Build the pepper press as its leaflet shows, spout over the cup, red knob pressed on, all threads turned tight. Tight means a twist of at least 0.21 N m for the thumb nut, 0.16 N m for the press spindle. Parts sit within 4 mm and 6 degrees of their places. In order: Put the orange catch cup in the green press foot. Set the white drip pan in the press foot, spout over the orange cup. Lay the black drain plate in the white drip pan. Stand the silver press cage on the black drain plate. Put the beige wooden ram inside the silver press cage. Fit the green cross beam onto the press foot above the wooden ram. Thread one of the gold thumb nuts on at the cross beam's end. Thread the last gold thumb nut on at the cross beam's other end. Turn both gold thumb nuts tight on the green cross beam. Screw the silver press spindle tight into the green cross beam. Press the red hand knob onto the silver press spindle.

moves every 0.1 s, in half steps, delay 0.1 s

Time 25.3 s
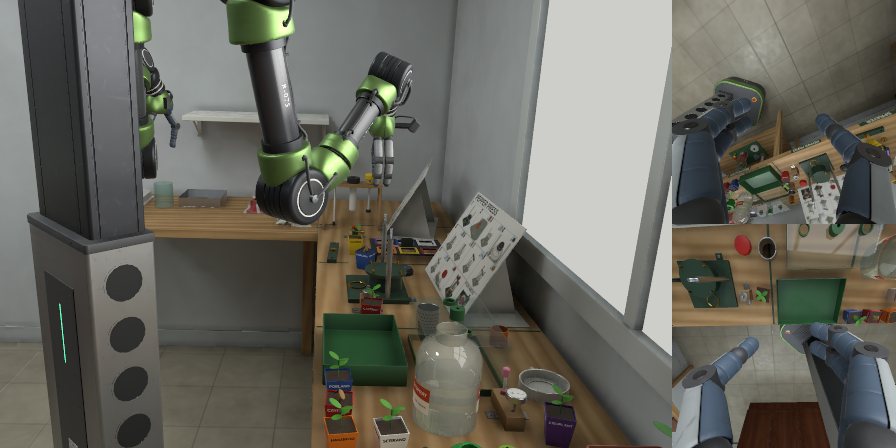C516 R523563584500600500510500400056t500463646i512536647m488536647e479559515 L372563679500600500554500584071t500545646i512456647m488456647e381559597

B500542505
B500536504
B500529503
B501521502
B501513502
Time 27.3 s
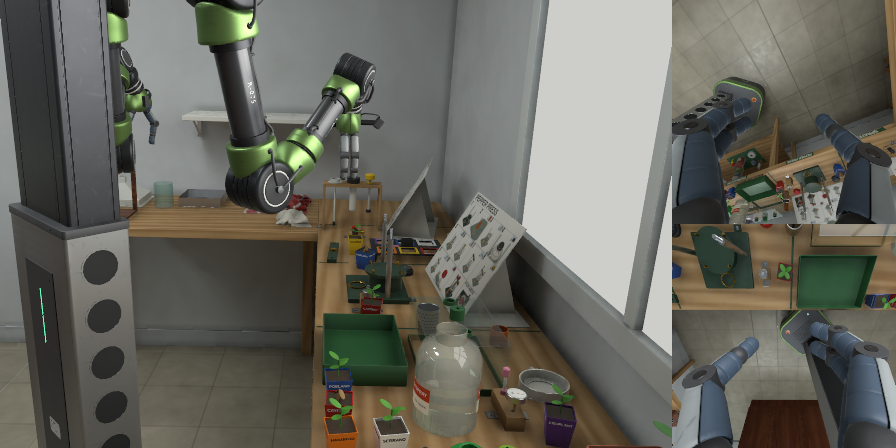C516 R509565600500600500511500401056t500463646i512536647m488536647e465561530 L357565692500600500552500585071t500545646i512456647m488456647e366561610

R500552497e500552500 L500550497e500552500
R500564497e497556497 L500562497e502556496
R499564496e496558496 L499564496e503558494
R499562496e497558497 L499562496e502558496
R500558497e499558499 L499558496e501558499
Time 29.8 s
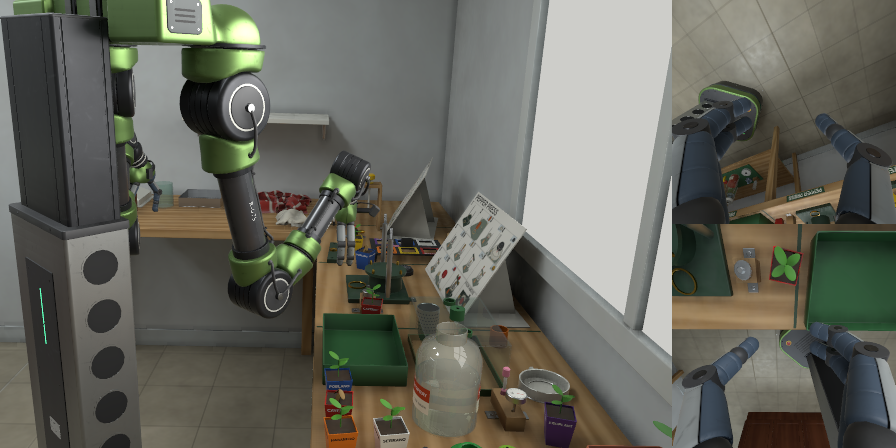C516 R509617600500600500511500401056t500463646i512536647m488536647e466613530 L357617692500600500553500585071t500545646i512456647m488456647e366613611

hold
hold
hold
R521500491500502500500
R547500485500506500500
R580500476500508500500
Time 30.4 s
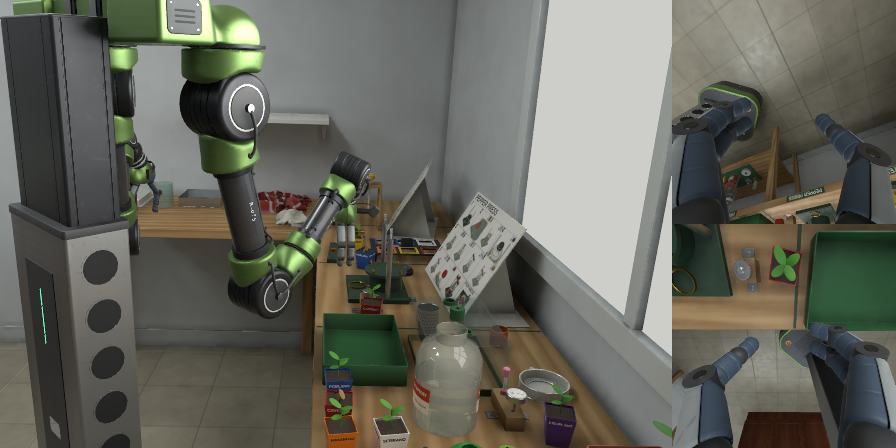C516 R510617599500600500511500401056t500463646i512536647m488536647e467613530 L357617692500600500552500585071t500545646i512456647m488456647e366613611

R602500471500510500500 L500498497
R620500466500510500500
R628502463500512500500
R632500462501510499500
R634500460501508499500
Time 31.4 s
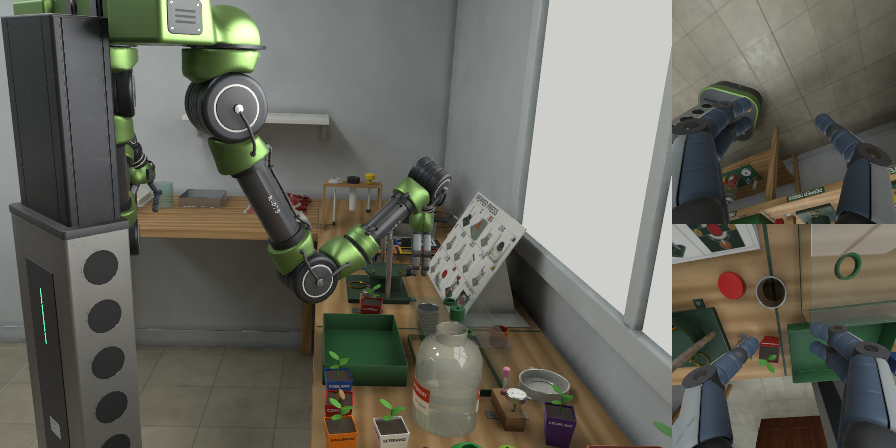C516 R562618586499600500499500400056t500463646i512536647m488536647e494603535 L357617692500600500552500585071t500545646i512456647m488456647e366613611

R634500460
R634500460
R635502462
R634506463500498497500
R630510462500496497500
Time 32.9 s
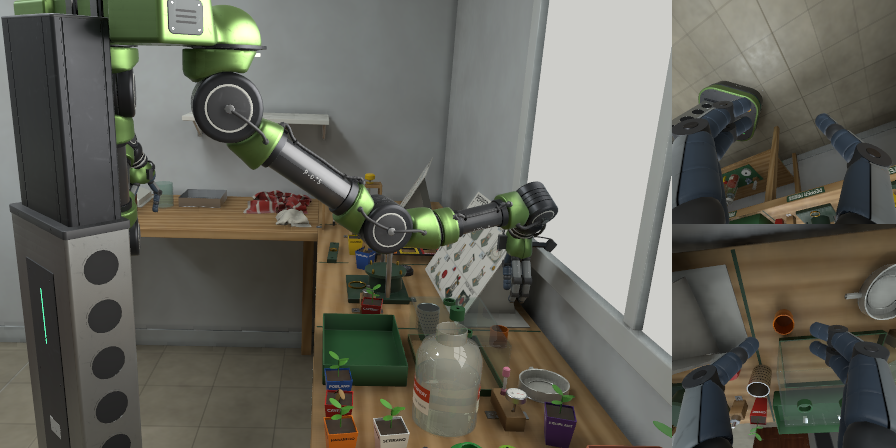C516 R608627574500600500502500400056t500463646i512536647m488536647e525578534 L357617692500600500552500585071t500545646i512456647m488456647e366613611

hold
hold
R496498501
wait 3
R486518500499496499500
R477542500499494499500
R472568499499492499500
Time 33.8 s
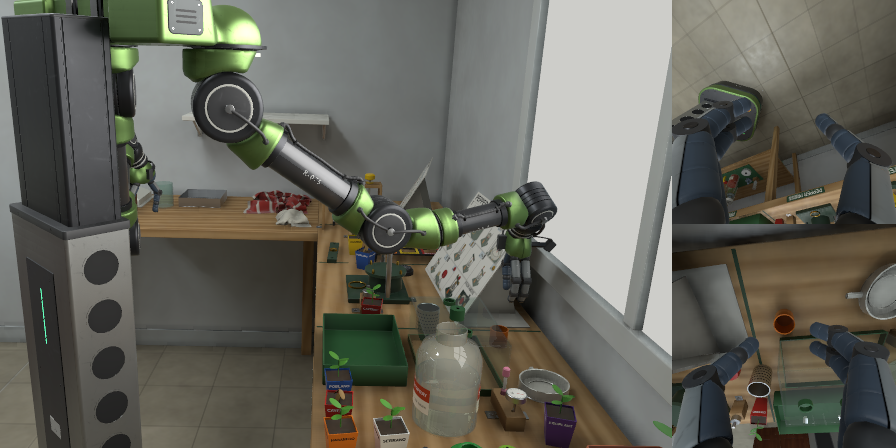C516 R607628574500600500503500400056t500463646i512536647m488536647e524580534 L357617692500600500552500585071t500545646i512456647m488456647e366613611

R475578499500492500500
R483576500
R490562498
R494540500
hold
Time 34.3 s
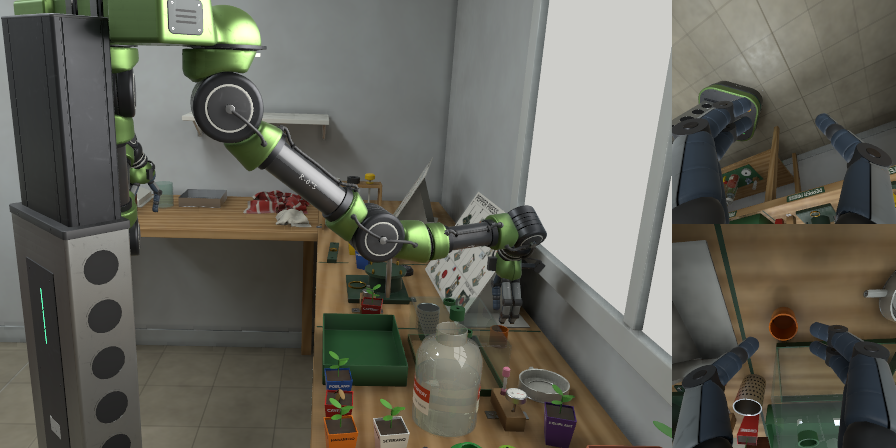C516 R603642574500600500507500400056t500463646i512536647m488536647e521583533 L357617692500600500552500585071t500545646i512456647m488456647e366613611

hold
hold
hold
R499518499t500505500i500495500m500495500
R500536497
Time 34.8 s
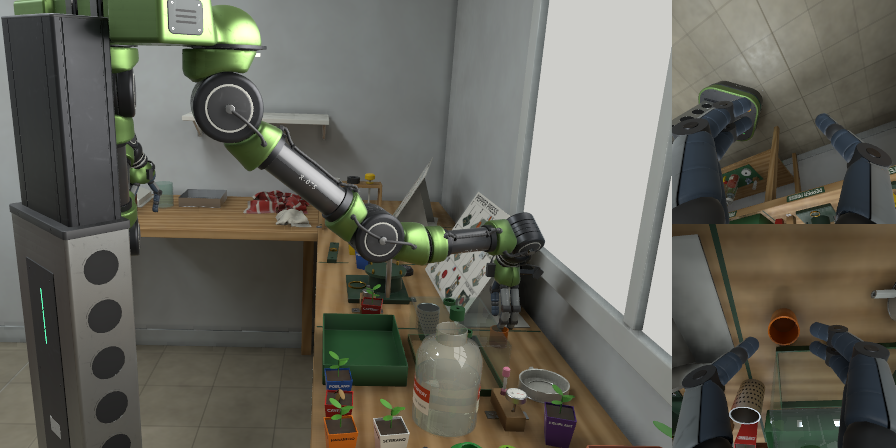C516 R603645574500600500507500400055t500464646i512536647m488536647e521583533 L357617692500600500552500585071t500545646i512456647m488456647e366613611

R500550497t500505500i500495500m500495500
R499550499t500505500i500495500m500495500
R499534499t500505500i500494500m500494500
Rt500506500i500494500m500494500
Rt500506500i500494500m500494500
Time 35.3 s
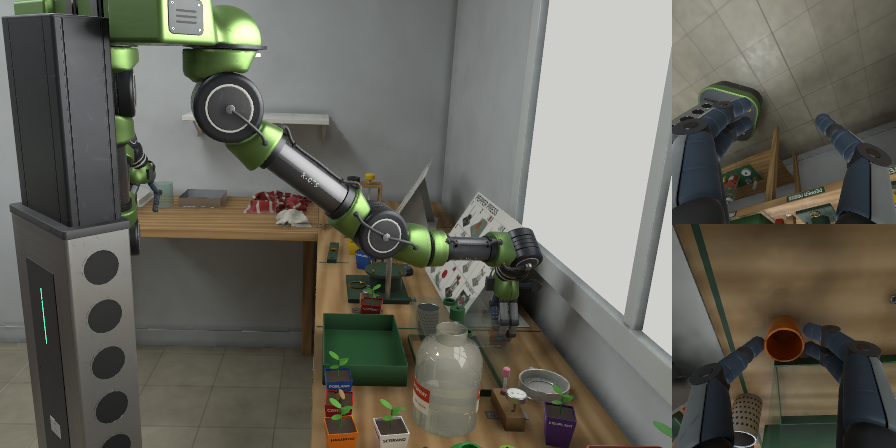C516 R603653574500600500507500400037t500472646i512527647m488527647e523581534 L357617692500600500552500585071t500545646i512456647m488456647e366613611

Rt500501500i500494500m500494500
Rt500503499i500497499m500497499
Rt500508497i500495498m500495498
R497500500t500513496i500493498m500493498
Ri500492498m500492498
Rm500491498
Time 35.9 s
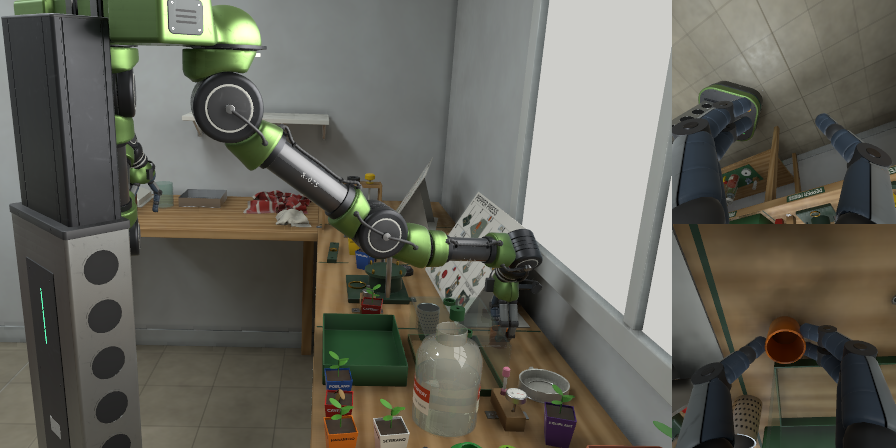C516 R603653574500600500507500400034t500474645i512525647m488526647e523581534 L357617692500600500552500585071t500545646i512456647m488456647e366613611

R497496497
R497476497
R499450499
R499416499
R497392500
R497372500
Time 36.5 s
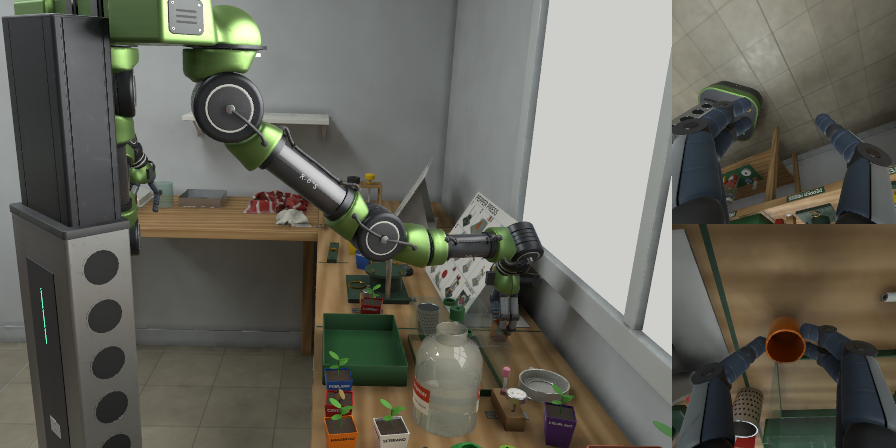C516 R603645574500600500507500400034t500474645i512525647m488526647e521583533 L357617692500600500552500585071t500545646i512456647m488456647e366613611

R494364503
R480368514500502500500
R463378530500504500500
R438402554500506500500
R418426573500508500500
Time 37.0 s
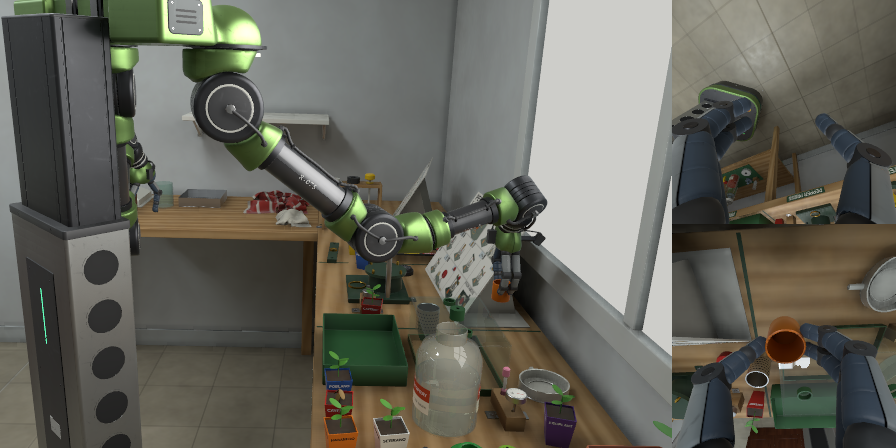C516 R600620577501600500506500400034t500474645i512525647m488526647e519584535 L357617692500600500552500585071t500545646i512456647m488456647e366613611

R405446586500508500500
R402454591500508500500
R400456593501508501500
R400456593501508501500
R400456593501508501500
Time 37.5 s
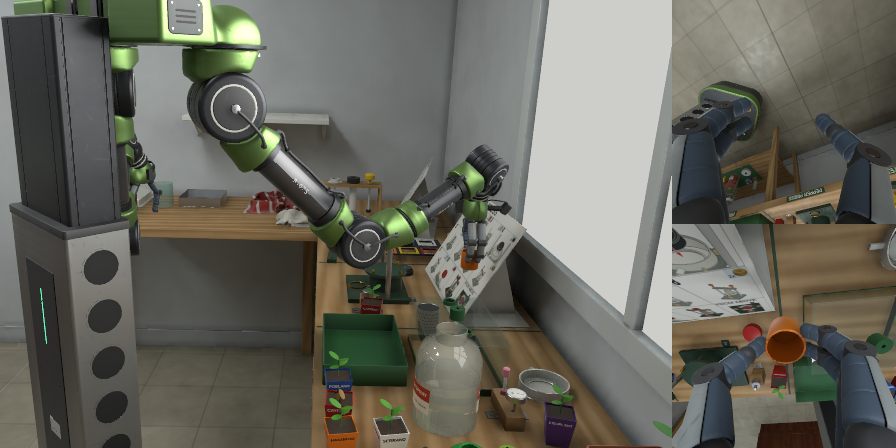C516 R582609595501600500500500400034t500474645i512525647m488526647e510590543 L357617692500600500552500585071t500545646i512456647m488456647e366613611

R399458591500508500500
R399456591
R399456591500506500500
R400458593501506501500
R400458593501506501500
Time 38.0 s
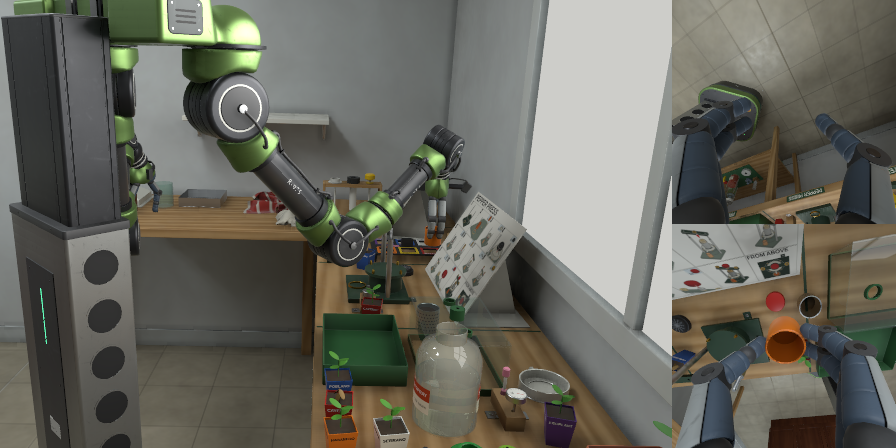C516 R562600613501600500495500400034t500474645i512525647m488526647e502592553 L357617692500600500552500585071t500545646i512456647m488456647e366613611

R400456593501506501500
R399456591500506500500
R399456591500508500500
R399456591
R402456591501508501500
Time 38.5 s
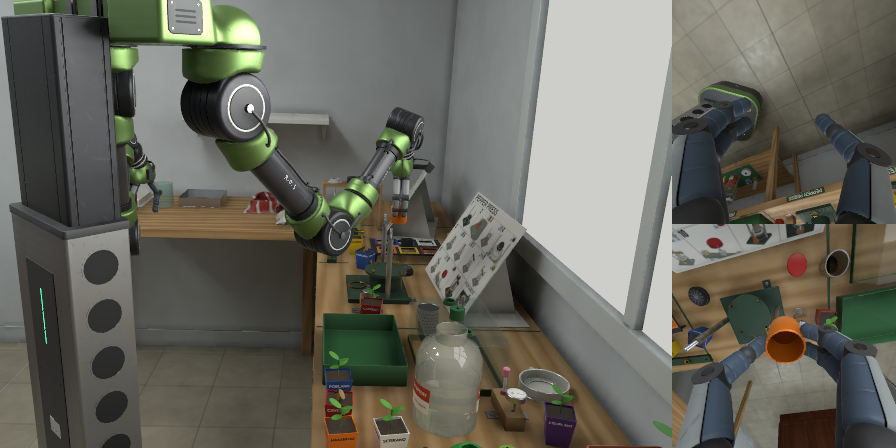C516 R541592632501600500490500400034t500474645i512525647m488526647e494589565 L357617692500600500552500585071t500545646i512456647m488456647e366613611

R402460591501508501500
R403474590501508501500
R408496583500506500500
R432542559
R458588534500502500500
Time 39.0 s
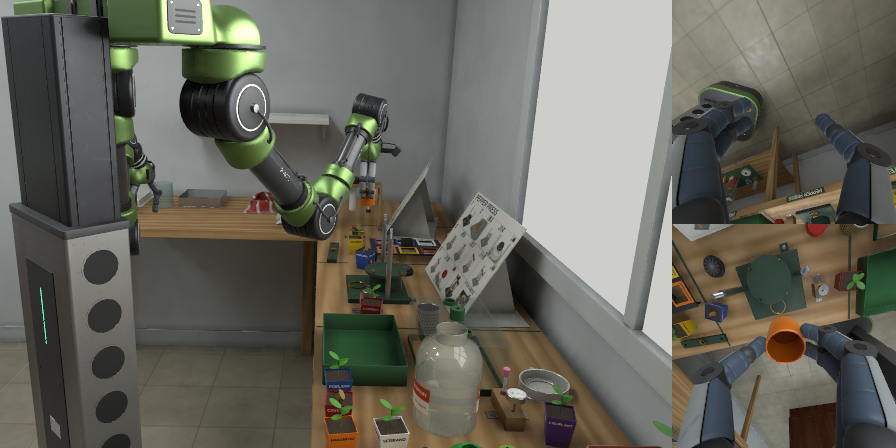C516 R522587651500600500486500401034t500474645i512525647m488526647e485585575 L357617692500600500552500585071t500545646i512456647m488456647e366613610

R484622512
R496636501
R500640497
R499642496
R500642497
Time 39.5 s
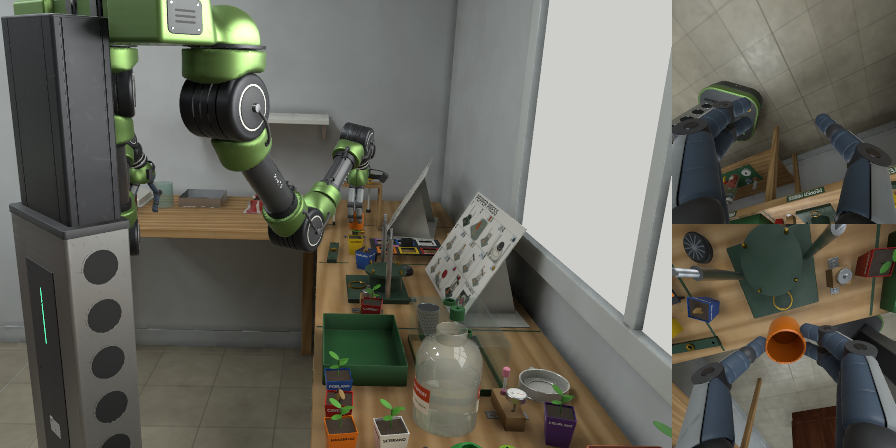C516 R519614654500600499485499401034t500474645i512525647m488526647e480594567 L357617692500600500552500585071t500545646i512456647m488456647e366613610

R500640497
R502628496
R502612496
R500590494
R500568497
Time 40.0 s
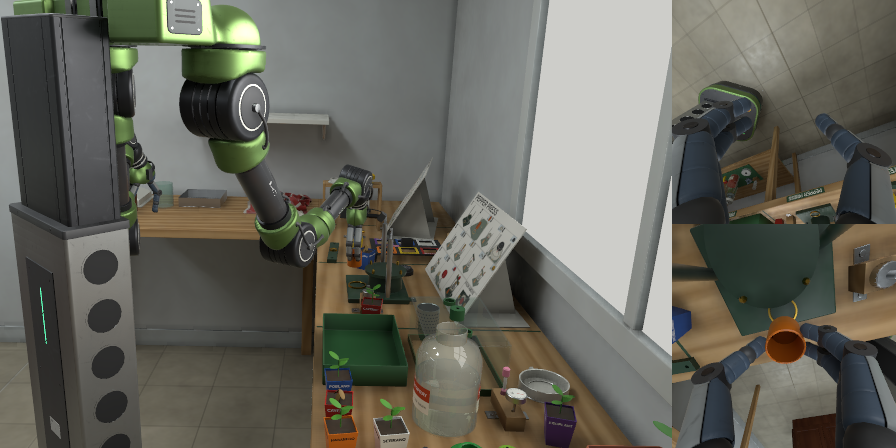C516 R519638654500600499485499401034t500474645i512525647m488526647e477599561 L357617692500600500552500585071t500545646i512456647m488456647e366613611

R499540496
R499518499
hold
R500500497
hold
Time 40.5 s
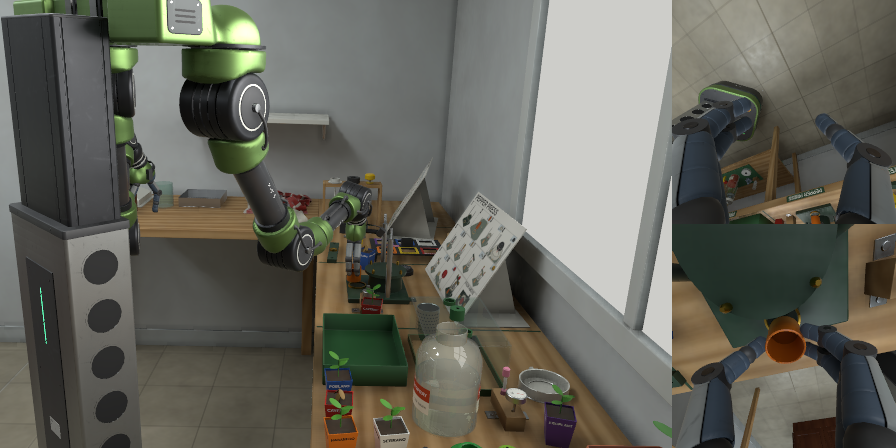C516 R519645654500600500485500401034t500474645i512525647m488526647e476600560 L357617692500600500552500585071t500545646i512456647m488456647e366613611

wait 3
R502498496
hold
Rt500510498i500491497m500490497
hold
hold
R508506500499502501500
R514512500497502503500
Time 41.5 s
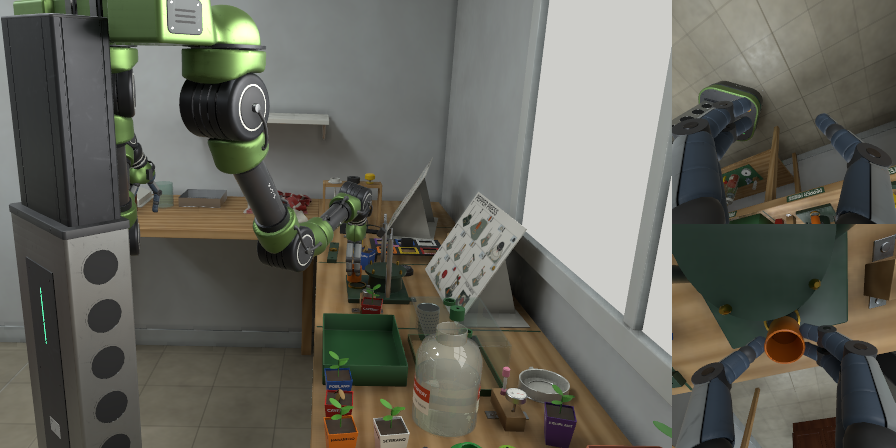C516 R519645654500600500485500401034t500473645i512525646m488525646e476600560 L357617692500600500552500585071t500545646i512456647m488456647e366613611

R517516500
R513518499
R507516499
R503514497
hold
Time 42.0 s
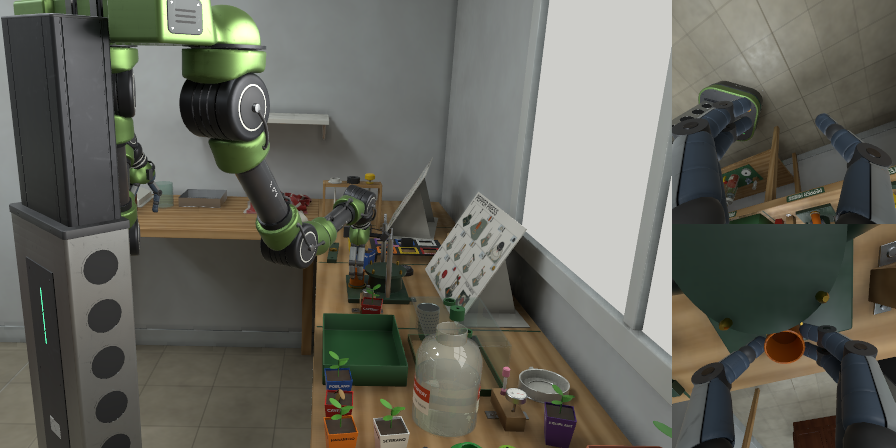C516 R521648654499600498484498401034t500473645i512525646m488525646e478599562 L357617692500600500552500585071t500545646i512456647m488456647e366613611

hold
hold
hold
R500500497t500509498i500494499m500494499
Rt500503500i500498500m500498500
R500500497t500499500i500501500m500501500
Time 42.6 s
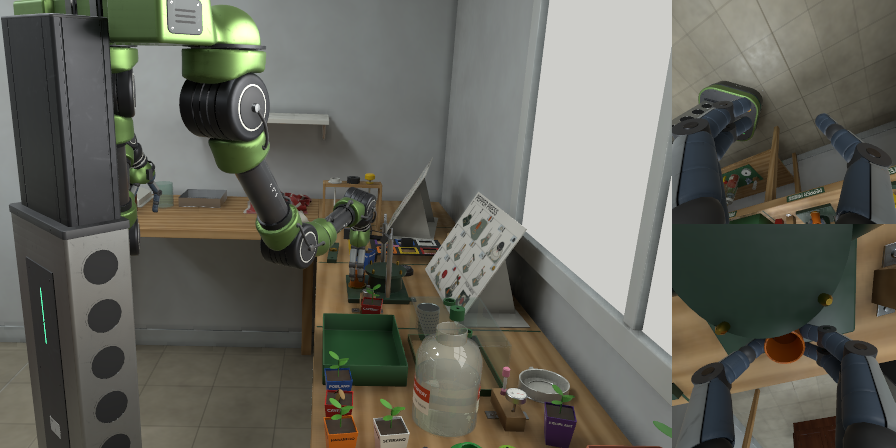C516 R522649654499600498484498401035t500473645i512525646m488525646e478599562 L357617692500600500552500585071t500545646i512456647m488456647e366613611

Rt500498500i500502500m500502500
R500498497t500497500i500503500m500503500
R501492499t500496500i500504500m500504500
R500470497t500489500i500512500m500511500
R500446497t500481500i500519500m500519500
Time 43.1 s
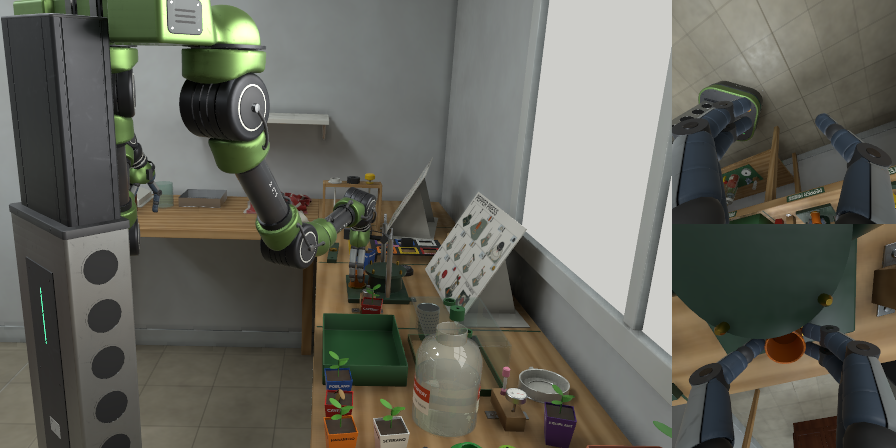C516 R522649654499600498484498401043t500469646i512529647m488530647e478599562 L357617692500600500552500585071t500545646i512456647m488456647e366613611

R500416497t500476500i500525500m500525500
R500392497t500473500i500527500m500527500
R500374497i500520499m500520499
R500364497t500489499
R500360497
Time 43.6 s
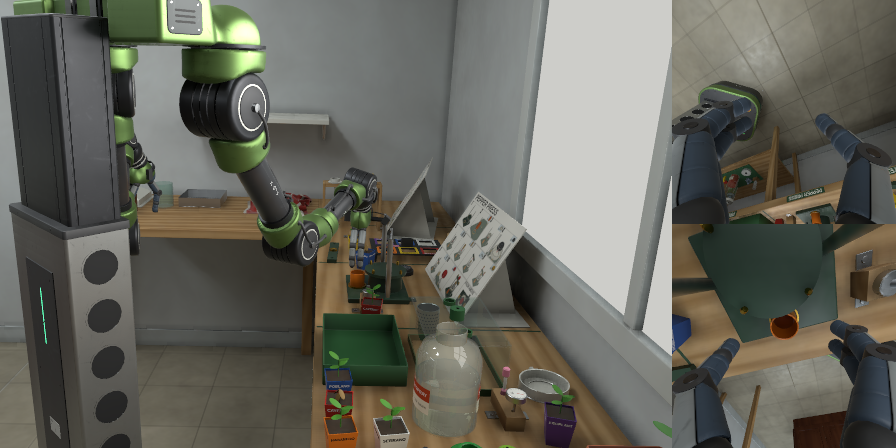C516 R522630654499600499484499401110t500436646i512563647m488563647e480596564 L357617692500600500552500585071t500545646i512456647m488456647e366613611

R500356497i500502500
R504356490m500501500
R510362479500502500500
R528382454500506500500
R547410427500510500500
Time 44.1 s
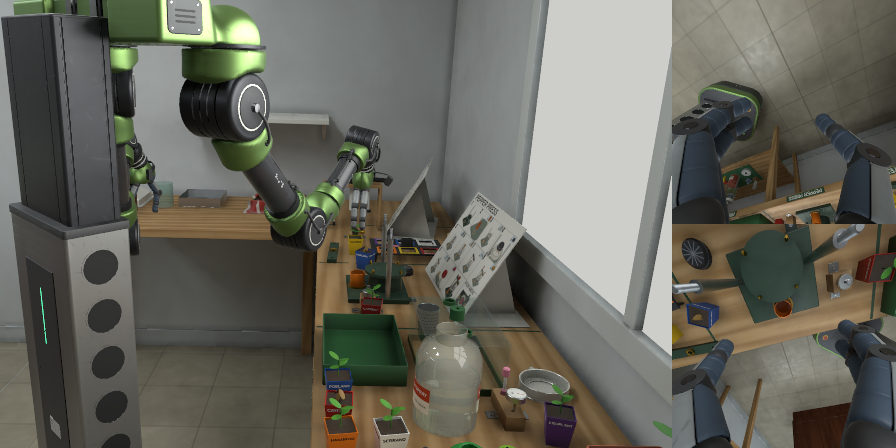C516 R523602653500600499483499401115t500433645i512566646m488566646e484590571 L357617692500600500552500585071t500545646i512456647m488456647e366613611

R563450404500514500500
R573484388499516501500
R576508383499518501500
R577518381500518500500
R579524383500518500500
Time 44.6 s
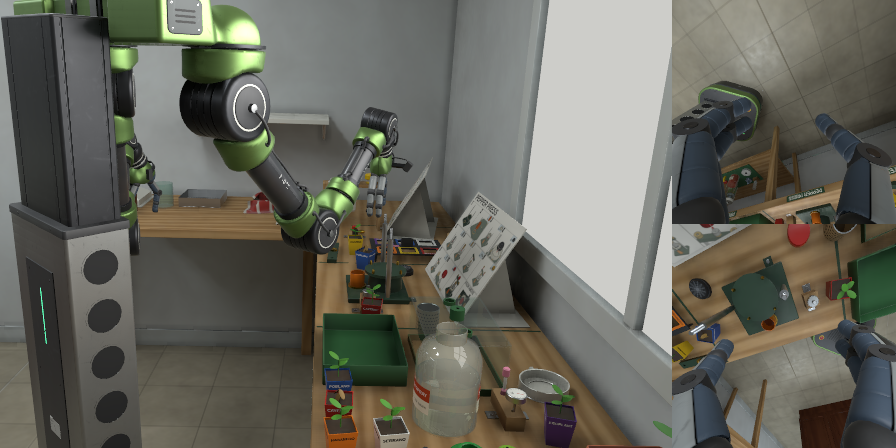C516 R536595634499600499474499404115t500433645i512566647m488566646e491593562 L357617692500600500552500585071t500545646i512456647m488456647e366613611

R579524383499518499500
R577526381499520499500
R577526381499520499500
R577526381500520500500
R577524381500522500500
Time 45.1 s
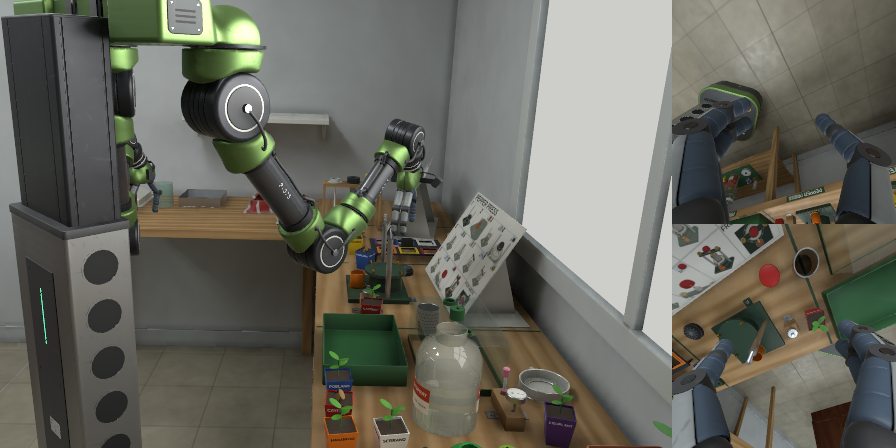C516 R552600610499600499461499408115t500433645i512566647m488566646e494598549 L357617692500600500552500585071t500545646i512456647m488456647e366613611

R579524383500522500500
R579526383499522499500
R579526383499522499500
R577526381501522499500
R577524381501520499500
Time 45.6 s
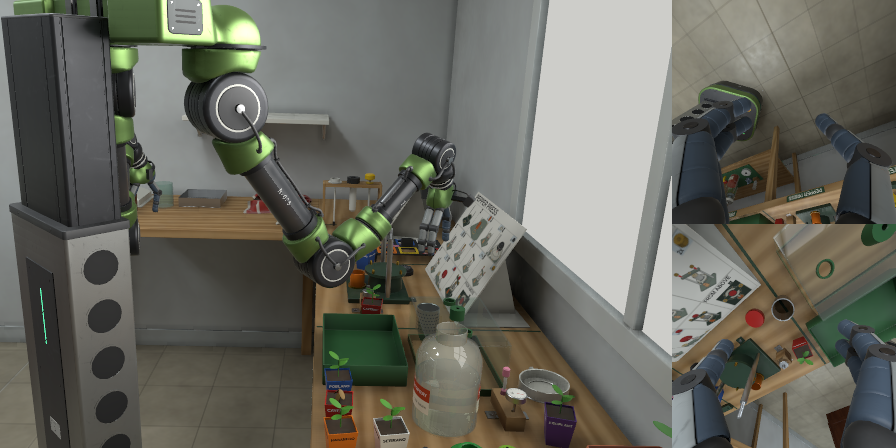C516 R570606585499600499446499416115t500433645i512566647m488566646e498600538 L357617692500600500552500585071t500545646i512456647m488456647e366613611

R577524381501520499500
R577524381499520499500
R577524381499520499500
R577524381499520499500
R579524383501520499500
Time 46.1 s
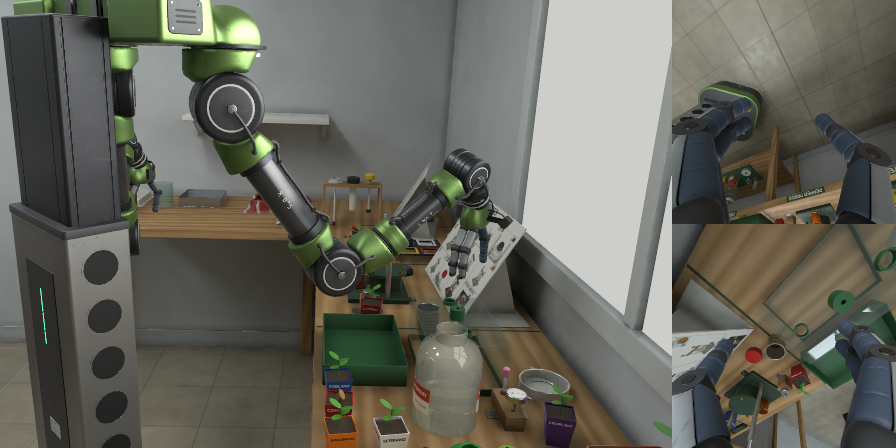C516 R584611564499600500436499423115t500433645i512566647m488566646e503599528 L357617692500600500552500585071t500545646i512456647m488456647e366613611

R576526383501518499500
R576526383501518499500
R576526383499518499500
R577528384499516499500
R573540388499514499500
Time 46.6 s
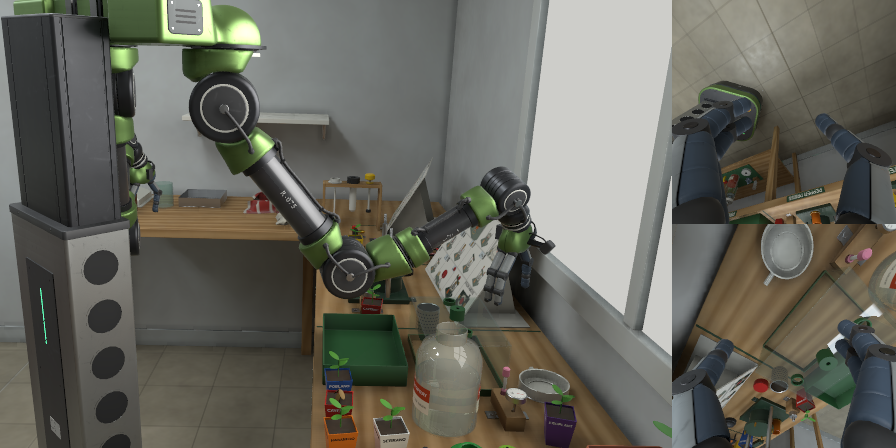C516 R602617538499600500426500433115t500433645i512566647m488566646e510595519 L357617692500600500552500585071t500545646i512456647m488456647e366613611

R567556397500514497500
R553582416
R540604437499508499500
R522612462
R510606482
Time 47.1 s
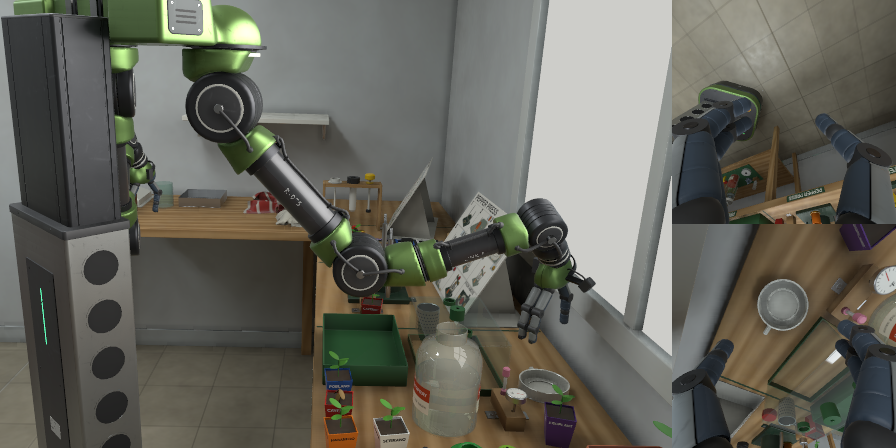C516 R613631523500600500422500438115t500433645i512566647m488566646e514592513 L357617692500600500552500585071t500545646i512456647m488456647e366613611

R502588493
R499566499
R497540500
R497520500
hold
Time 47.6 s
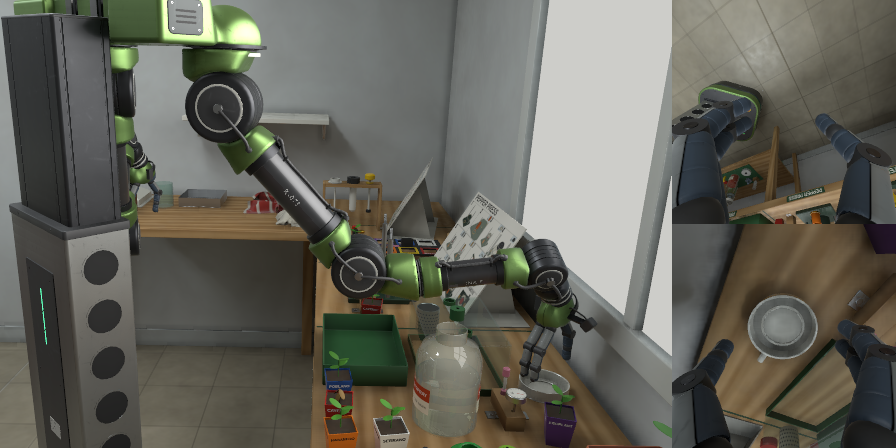C516 R614646522500600500421500438115t500433645i512566647m488566646e513593513 L357617692500600500552500585071t500545646i512456647m488456647e366613611

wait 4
R497498500
R496498501
hold
hold
hold
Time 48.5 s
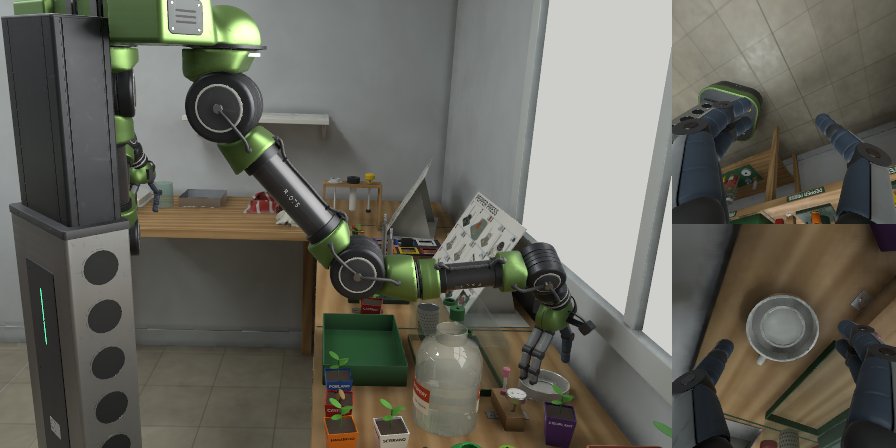C516 R613647522500600500421500438115t500433645i512566647m488566646e513594513 L357617692500600500552500585071t500545646i512456647m488456647e366613611

R497516503501504501500t500505500i500496500m500495500
R497534506503506500500i500495500
R497546506t500505500i500495500m500495500
R497546503500504500500t500505500i500495500m500495500
R499532501t500505500i500495500m500494500
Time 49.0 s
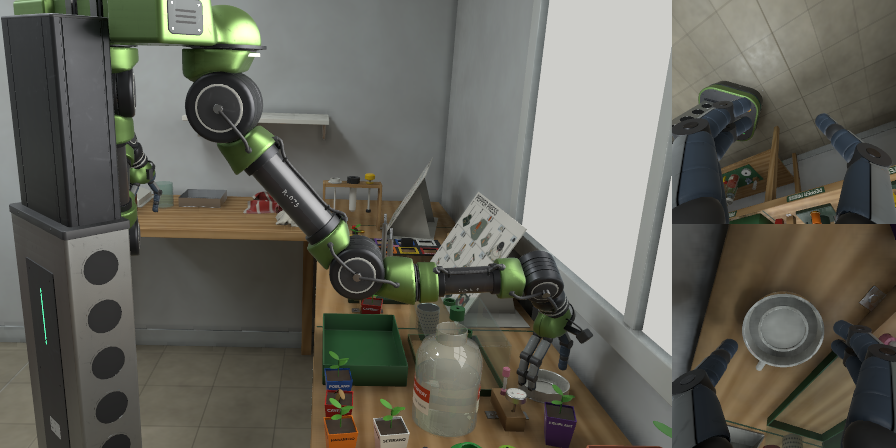C516 R613654523500600501419500441101t500441645i512559646m488559646e513594513 L357617692500600500552500585071t500545646i512456647m488456647e366613611

Rt500505500i500495500m500494500
Rt500505500i500495500m500494500
R497500500t500501500i500495500m500499500
Rt500502500i500499500m500498500
Rt500509501i500495501m500493501
Rt500516501i500490501m500488501
Rt500520500i500486501m500485501
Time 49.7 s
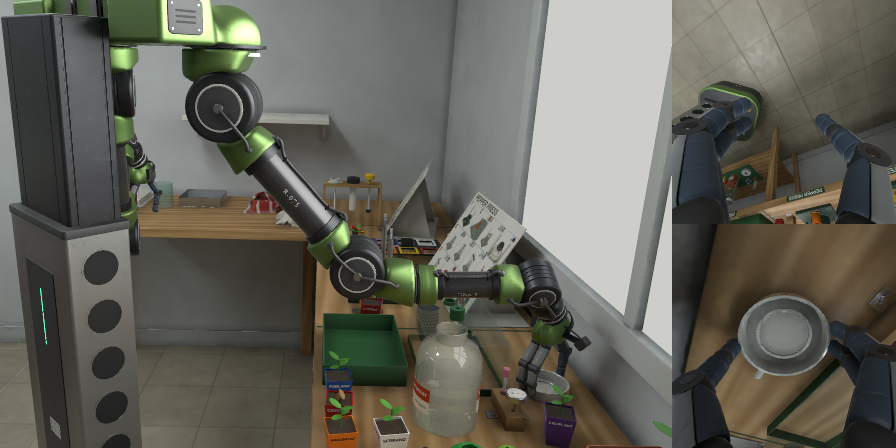C516 R613655523500600500419500441092t500445645i512555646m488555646e513594513 L357617692500600500552500585071t500545646i512456647m488456647e366613611

Ri500486501m500485501
R499496499t500519500i500485501m500483501
R499474499
R499446499
R499412499
R497384500
R493368513501494499500
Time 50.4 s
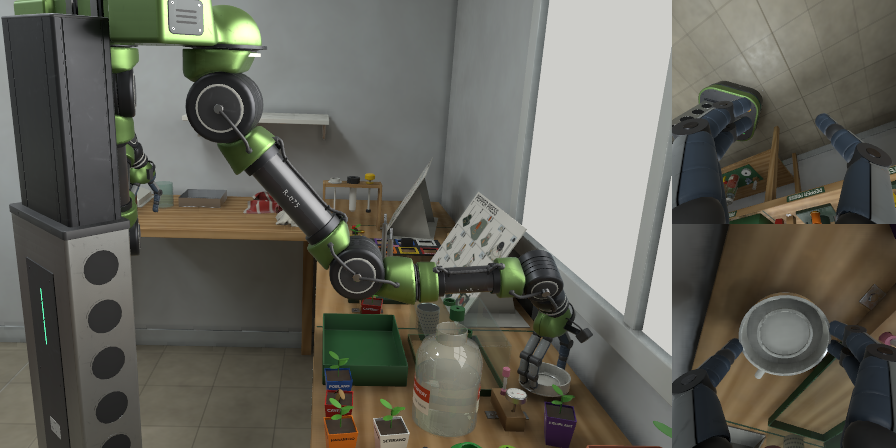C516 R613647523500600500419500441092t500445645i512555647m488555646e513594513 L357617692500600500552500585071t500545646i512456647m488456647e366613611

R488362528500488500500
R480372555500476500500
R473386579500466500500
R465410597500456500500
R462432608500452500500
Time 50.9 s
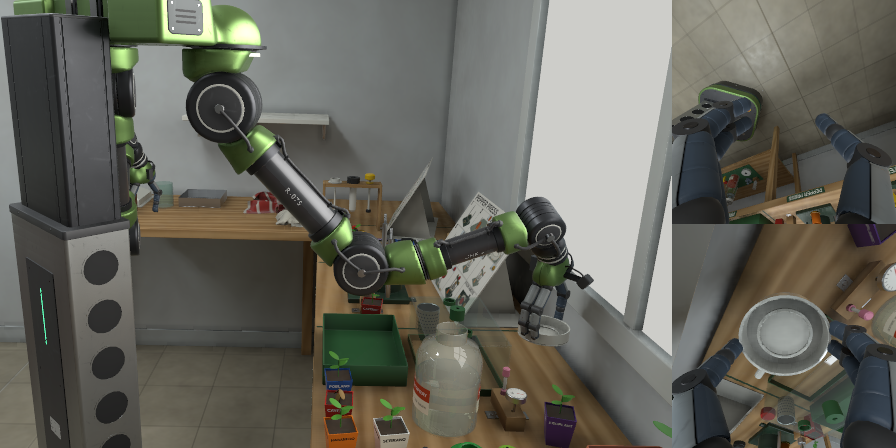C516 R610622532500600500428501431092t500445645i512555647m488555646e515592517 L357617692500600500552500585071t500545646i512456647m488456647e366613611

R462448611501450501500
R461454612501450501500
R461456612501448501500
R461456612500448500500
R462456614500448500500
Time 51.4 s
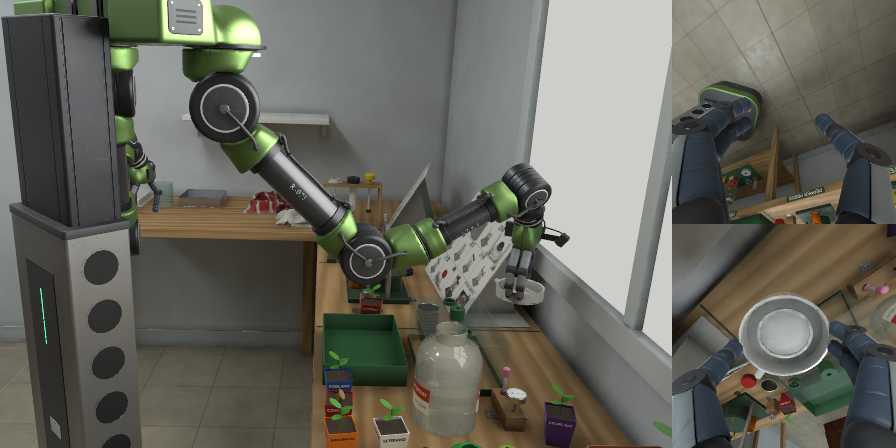C516 R603612554500600500456500410092t500445645i512555647m488555646e517589526 L357617692500600500552500585071t500545646i512456647m488456647e366613611

R462458614500450500500
R461456612501450501500
R461458612501450501500
R461456612501450501500
R461458612501450499500
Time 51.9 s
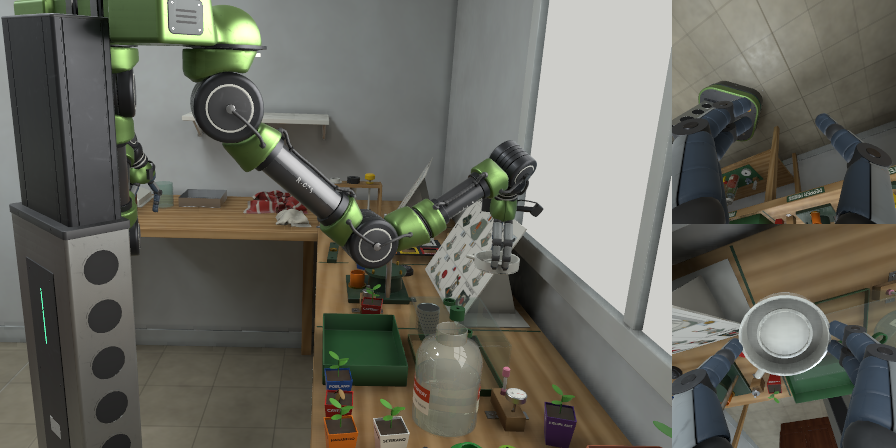C516 R595604577500600500490500400092t500445645i512555647m488555646e519584537 L357617692500600500552500585071t500545646i512456647m488456647e366613611

R461456615501448499500
R461458612501450499500
R464460604500454500500
R468464591501460501500
R473470573501468501500
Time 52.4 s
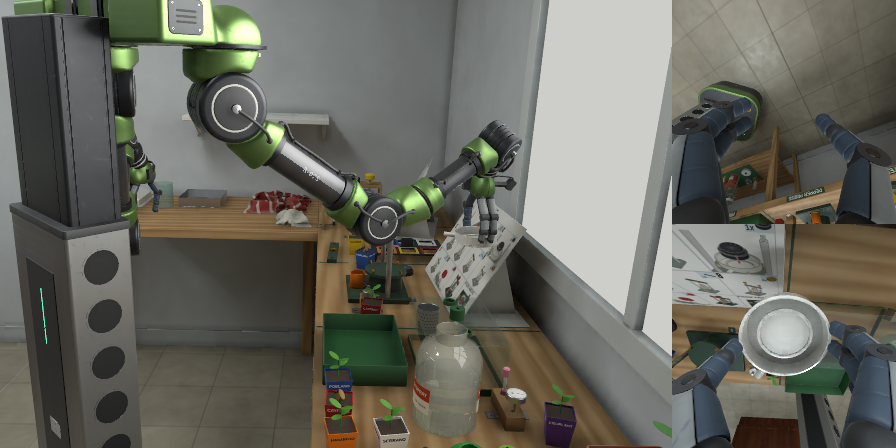C516 R588596600500600500525500403092t500445645i512555647m488555646e522575549 L357617692500600500552500585071t500545646i512456647m488456647e366613610

R479478553501476501500
R487486532500484500500
hold
hold
hold
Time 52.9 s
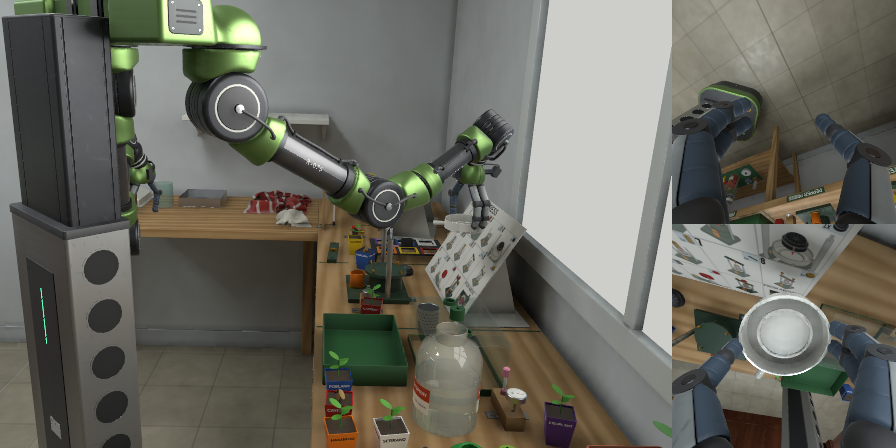C516 R585593609500600500538500408092t500445645i512555647m488555646e522571554 L357617692500600500552500585071t500545646i512456647m488456647e366613610

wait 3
R499498496
hold
hold
B499502505
B494508518
B488516536
